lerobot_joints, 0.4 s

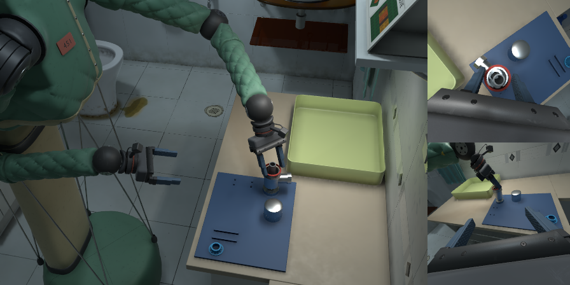R joints -37 -3 -7 141 -158 36 -30, 456 -115 965, 90 32 -31, 34 -94 0, 110. L joints 52 33 -75 102 -130 64 19, 753 -5 904, 29 -34 -89, -75 -66 0, 58. Torso joints 849. Camera 821 -1106 2050, -17 71 -69, 98 20 -3
{"right_j1.pos": -37.4, "right_j2.pos": -3.3, "right_j3.pos": -7.4, "right_j4.pos": 140.8, "right_j5.pos": -157.9, "right_j6.pos": 35.9, "right_j7.pos": -30.3, "right_grip.pos": 100, "left_j1.pos": 52.0, "left_j2.pos": 32.7, "left_j3.pos": -74.9, "left_j4.pos": 102.3, "left_j5.pos": -130.5, "left_j6.pos": 64.4, "left_j7.pos": 18.9, "left_grip.pos": 53, "t1.pos": 849.5}

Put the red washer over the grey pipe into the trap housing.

{"right_j1.pos": -37.4, "right_j2.pos": -3.3, "right_j3.pos": -7.4, "right_j4.pos": 140.7, "right_j5.pos": -157.9, "right_j6.pos": 35.9, "right_j7.pos": -30.3, "right_grip.pos": 100, "left_j1.pos": 51.9, "left_j2.pos": 32.7, "left_j3.pos": -74.9, "left_j4.pos": 102.2, "left_j5.pos": -130.6, "left_j6.pos": 64.2, "left_j7.pos": 18.9, "left_grip.pos": 51, "t1.pos": 849.4}
